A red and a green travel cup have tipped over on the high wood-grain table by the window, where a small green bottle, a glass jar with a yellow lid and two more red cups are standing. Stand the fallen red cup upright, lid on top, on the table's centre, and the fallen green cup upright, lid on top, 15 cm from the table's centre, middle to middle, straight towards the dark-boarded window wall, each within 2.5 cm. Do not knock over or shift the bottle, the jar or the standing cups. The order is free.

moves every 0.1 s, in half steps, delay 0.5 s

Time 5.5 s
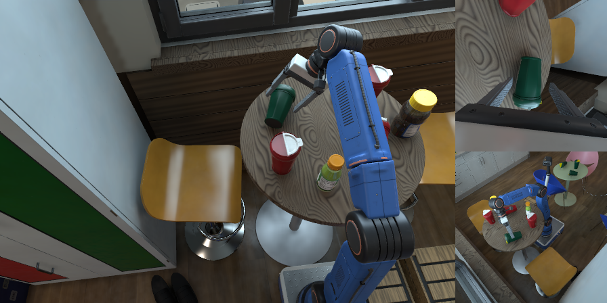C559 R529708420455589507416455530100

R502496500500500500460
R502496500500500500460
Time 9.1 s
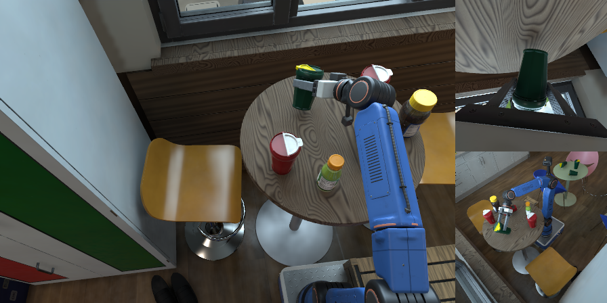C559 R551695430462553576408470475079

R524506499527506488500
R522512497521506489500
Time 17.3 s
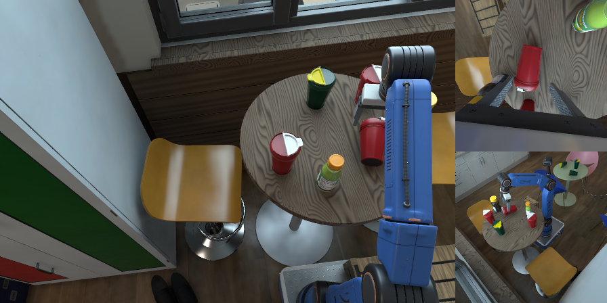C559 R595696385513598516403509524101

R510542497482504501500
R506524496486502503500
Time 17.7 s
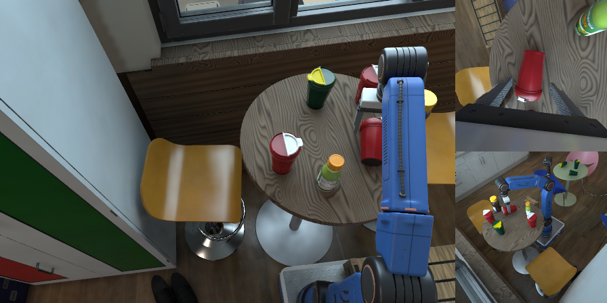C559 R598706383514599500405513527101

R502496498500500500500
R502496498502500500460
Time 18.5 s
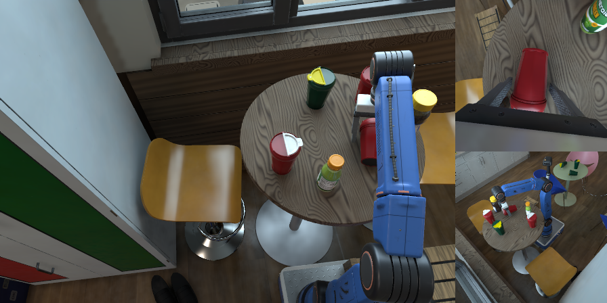C559 R599717382513598485405517528101

R502498498500500500490
hold
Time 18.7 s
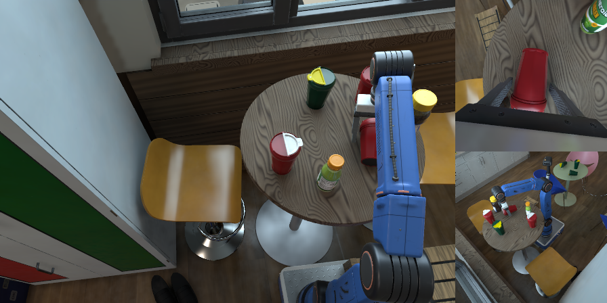C559 R600717382513598484405517528087

hold
hold
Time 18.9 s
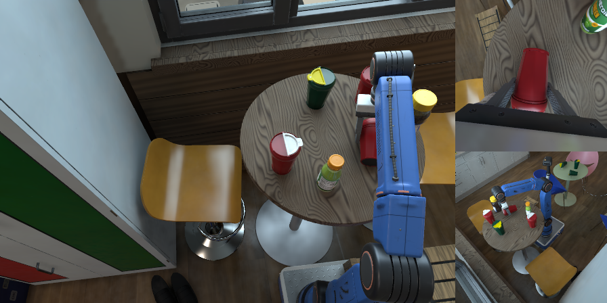C559 R600717382513598484405517528080

hold
R498482502508496502500
R494466506514492503500
R490456505522488507500
R488456505529486508500
R484458505533482508500
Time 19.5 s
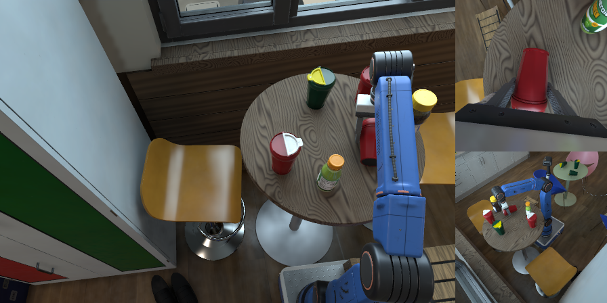C559 R600717382513598484406517528080

R482464507533482508500
R482470509531480510500
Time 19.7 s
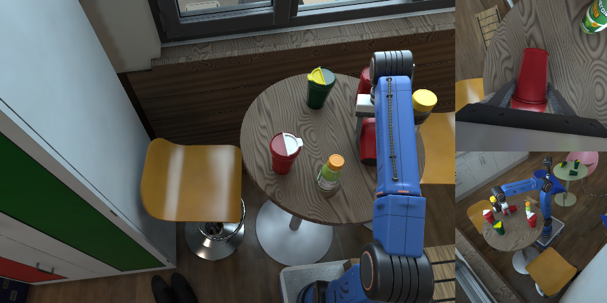C559 R599716383513598486405517527080

R484474509531480512500
R484478509533480512500
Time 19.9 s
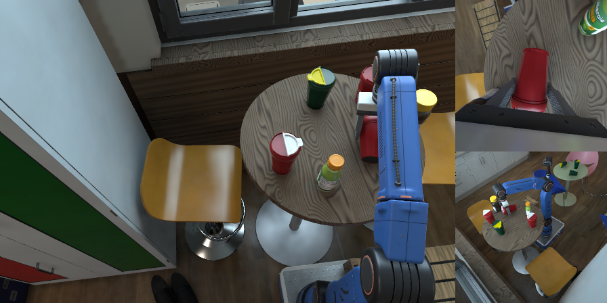C559 R598712383512599494404513524080

R482482509533480512500
R481482511531480510500
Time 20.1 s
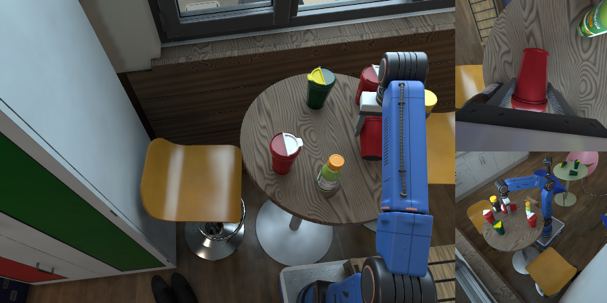C559 R596707384508599509402506518080

R479484511531480510500
R479484511533480510500
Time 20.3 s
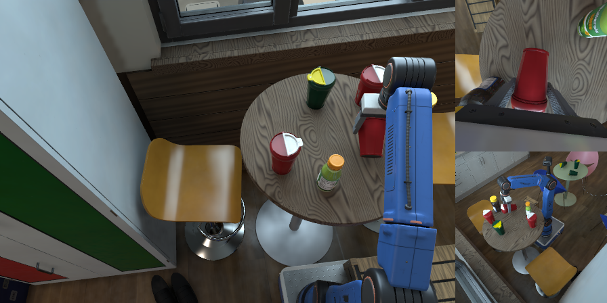C559 R594705385504598517401502513080

R476482509533480510500
R476482509533482510500
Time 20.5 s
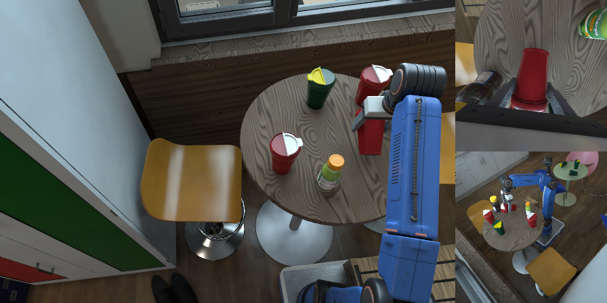C559 R592703386498596528400496506080

R474484509533482510500
R472484508533482510500
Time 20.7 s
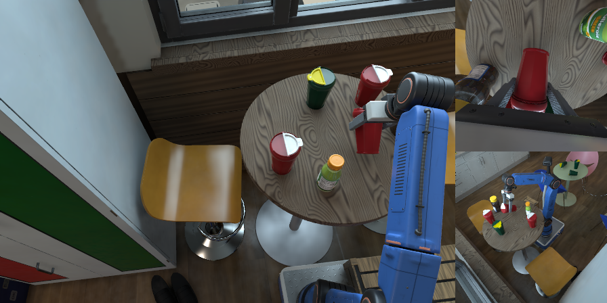C559 R590701388492592538400492498080

R472484510533482508500
R472484510533482508500
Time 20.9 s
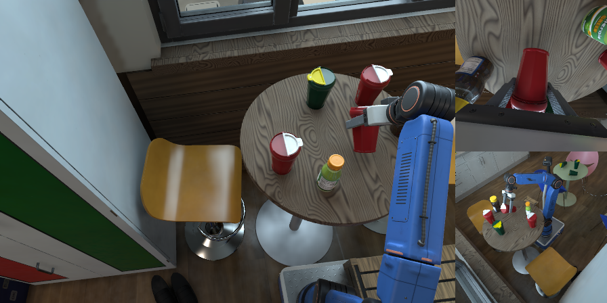C559 R587700389484585550401489487080

R472486510533482510500
R472486508533482510500
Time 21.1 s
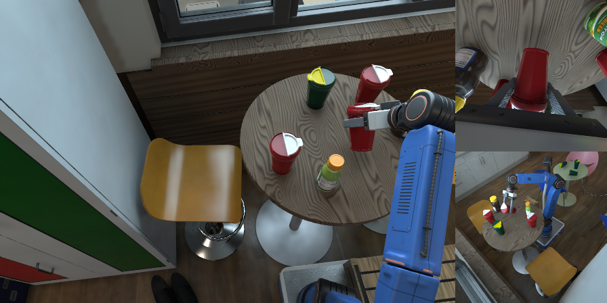C559 R585699390479580556403488481080

R472488508533482508500
R470492508533482508500
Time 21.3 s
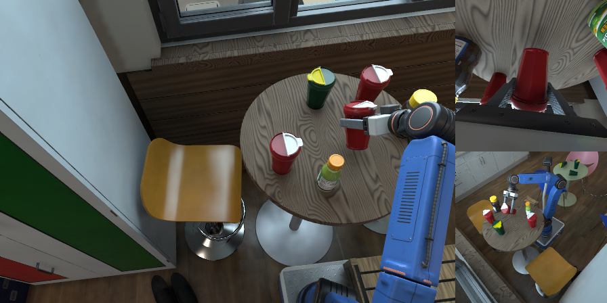C559 R582698391472572563405487473080

R468496508533484510500
R470502506533486508500
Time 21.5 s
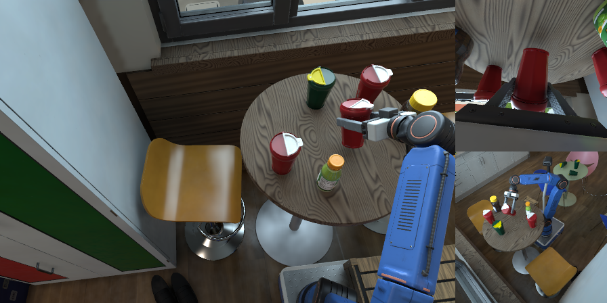C559 R578696393466564569407488465080

R474508503528486506500
R482518501522490507500
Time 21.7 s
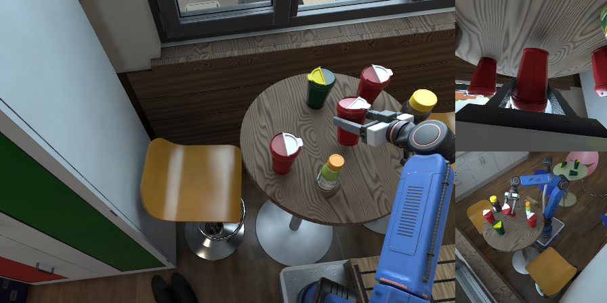C559 R575695394459554574410489458080

R488524501514494505500
R494516498508496502500
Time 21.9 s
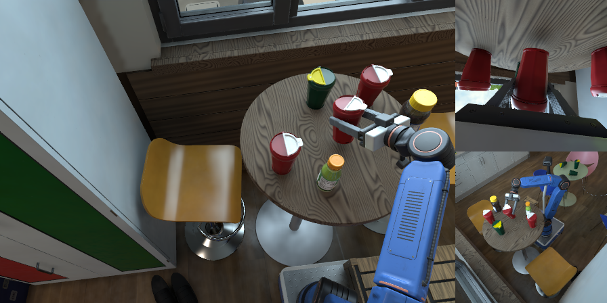C559 R572695395453544577413492451080

R500504498502498500500
hold
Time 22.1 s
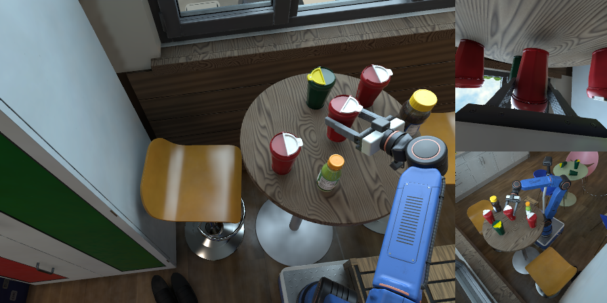C559 R568695395448533579416496446080

hold
hold
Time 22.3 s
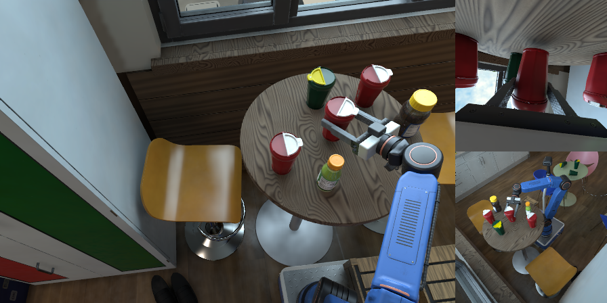C559 R566697396444525579418499442080

R502500500
R502504500
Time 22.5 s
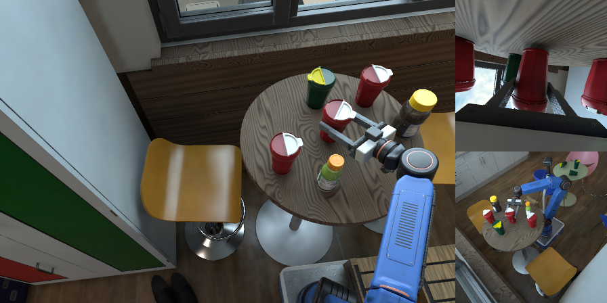C559 R565699396443522579419500441080

R502508498
R502508498
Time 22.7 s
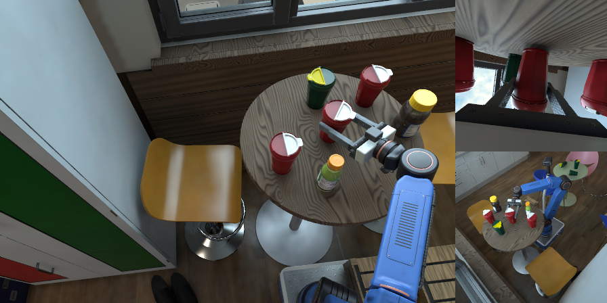C559 R565700396443522579419500441080

R502506498
R502506498
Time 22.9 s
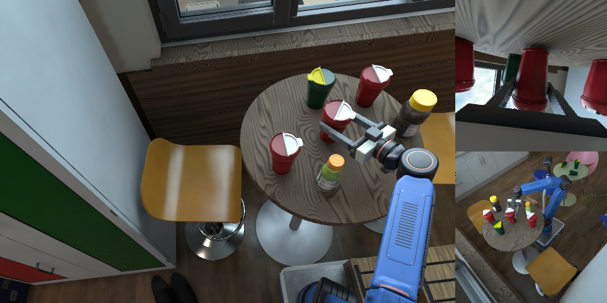C559 R565700396443522579419500441080

R502508498
R502496500
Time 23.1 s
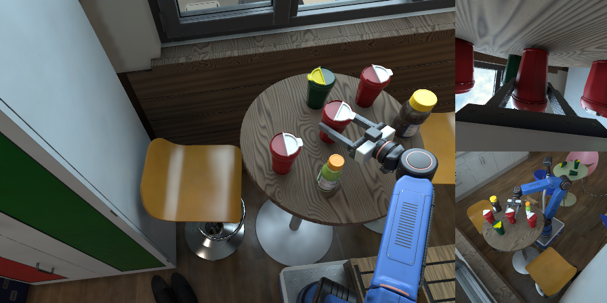C559 R565701396443522579419500441080

hold
hold
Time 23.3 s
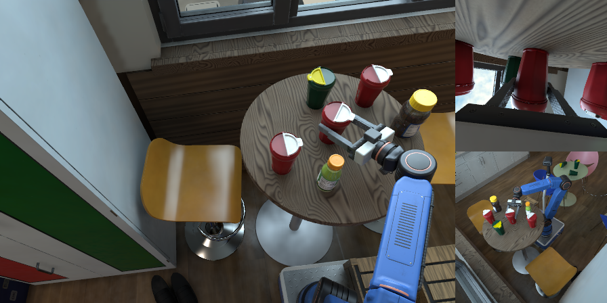C559 R565702396443522579419500441080

hold
hold
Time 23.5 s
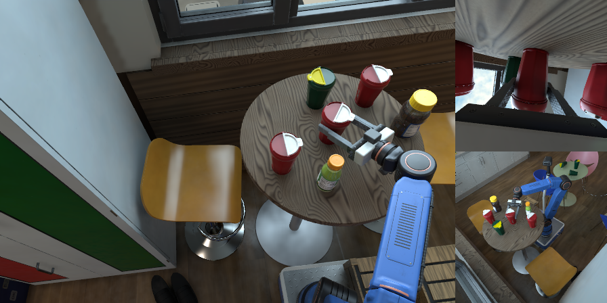C559 R565702396443522579419500441080

hold
R502496498500500500540
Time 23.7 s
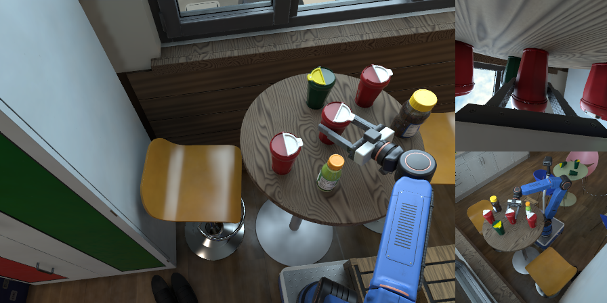C559 R565702396443522579419500441080

R502496498500500500540
R502496498500500500540
R504498498500500500540
R504498500500500500530
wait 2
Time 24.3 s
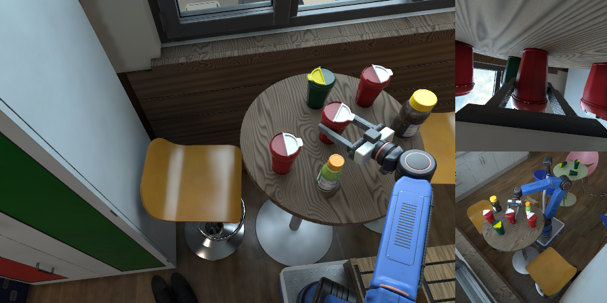C559 R565702396443522579419500441080

R502496498
hold
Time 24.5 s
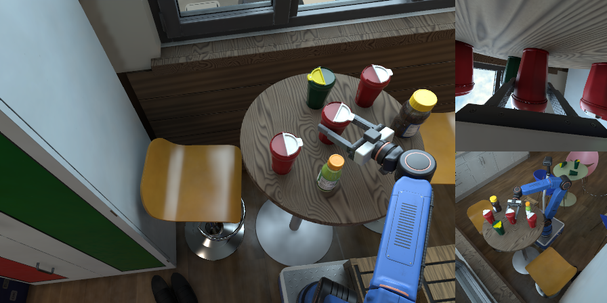C559 R565702396443522579419500441097

hold
hold
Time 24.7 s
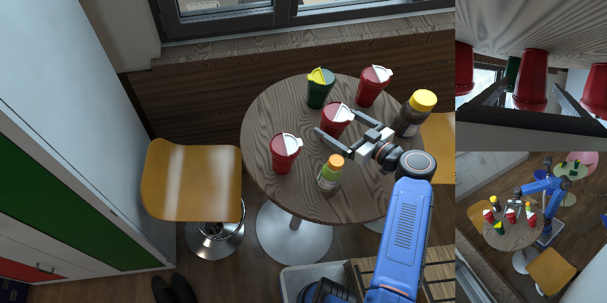C559 R565702396443523579419500441120

hold
R508476492
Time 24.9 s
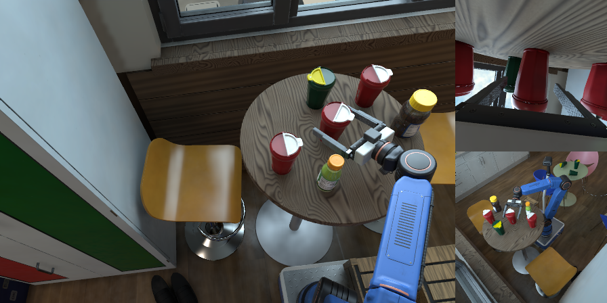C559 R565702396443523579419500441127

R515452483500498500500
R521426479498498500500
R523412479494498498500
R521400477492498494500
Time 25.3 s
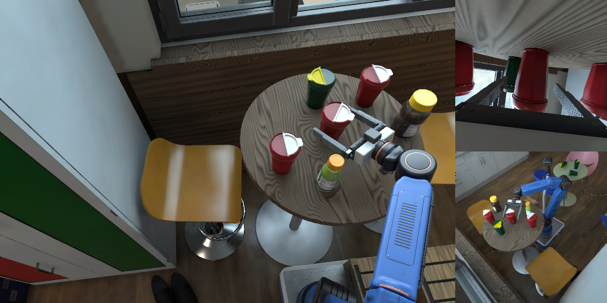C559 R565702396443523579419500441127

R517396477488498493500
R513404481483500487500
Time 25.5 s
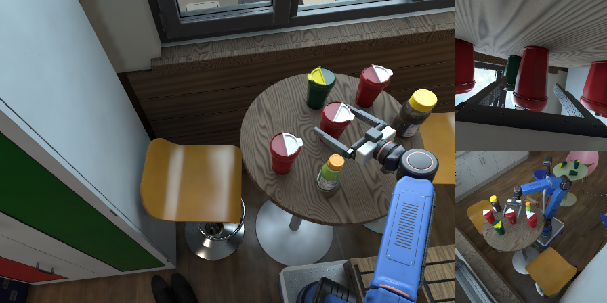C559 R566699395442523579419500441127

R511418483479502483500
R509438485481502485500
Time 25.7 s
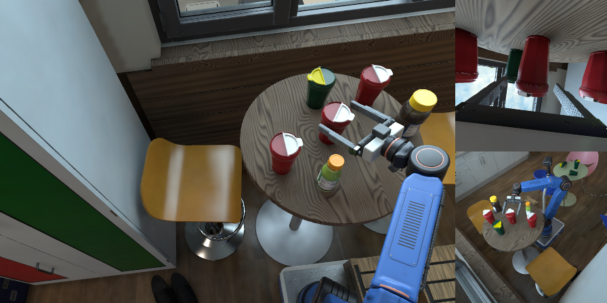C559 R568691393442524578420499440127

R505456490487502489500
R504476496494500494500
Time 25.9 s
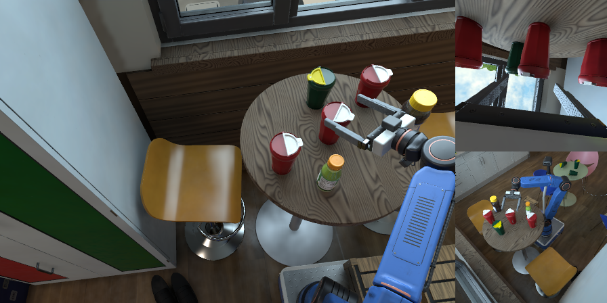C559 R570681390442528577420499440127

hold
hold
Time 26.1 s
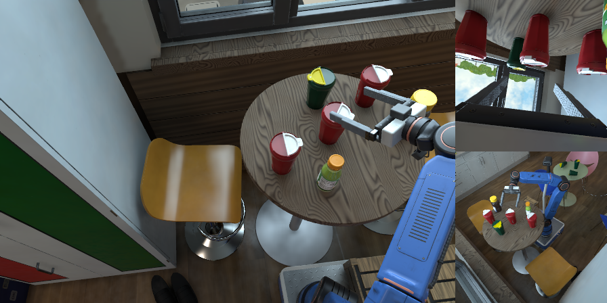C559 R571672389444537574420499440127

hold
R502496498
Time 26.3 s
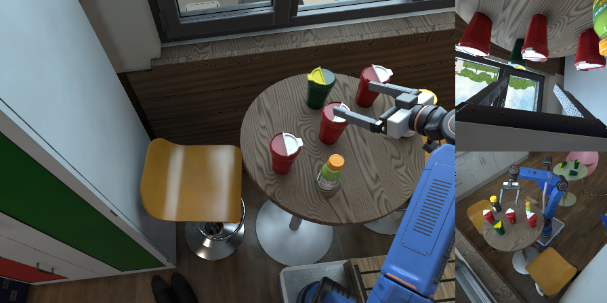C559 R572666387447545572419499441127

hold
hold
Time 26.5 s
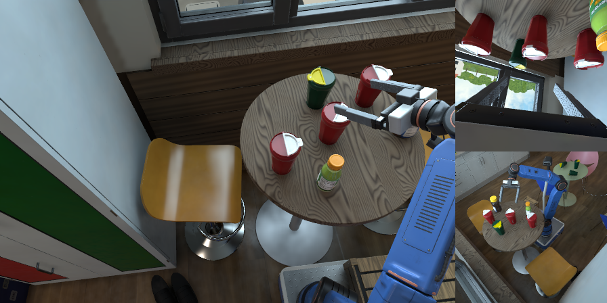C559 R572664387448547571419500441127

hold
hold
